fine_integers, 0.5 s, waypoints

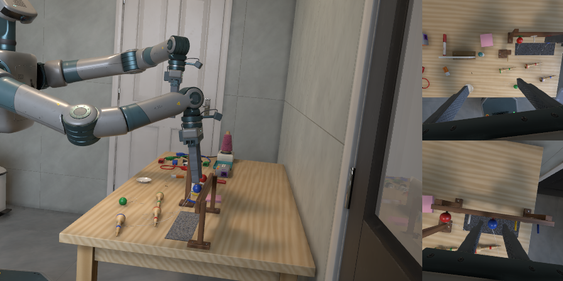R 807 -288 928, 17 -3 -99, -14 -99 0, 51. L 697 3 1103, 0 0 -100, 0 -100 0, 128. Camera 785 -1568 1258, 4 99 -16, 100 -3 9
80678,-28798,92790,31077,-2239,2643,5059,69722,256,110253,-31394,-3,34,12800

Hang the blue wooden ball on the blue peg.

81087,-28845,88957,31064,-2233,2710,5059,69715,265,110255,-31401,-2,20,12800
